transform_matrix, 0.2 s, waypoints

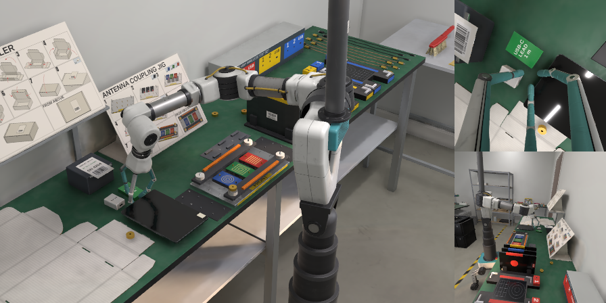R 634 38 30, 27 -7 -96, -93 25 -28, 34, tips 0 -23 200, 20 14 200, -19 13 200. Base. Camera -358 1534 1368, 33 -77 -55, -92 -40 0
matrix: -0.259 -0.928 0.269 0.634 -0.966 0.248 -0.071 0.038 0.000 -0.278 -0.961 0.030; gripper: 0.034; thumb: 0.000 -0.023 0.200; index: 0.020 0.014 0.200; middle: -0.019 0.013 0.200
base: 0.000 0.000 0.000

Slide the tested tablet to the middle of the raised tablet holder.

matrix: -0.259 -0.928 0.269 0.638 -0.966 0.249 -0.071 0.037 -0.001 -0.279 -0.960 0.035; gripper: 0.036; index: 0.021 0.014 0.200; middle: -0.020 0.014 0.200
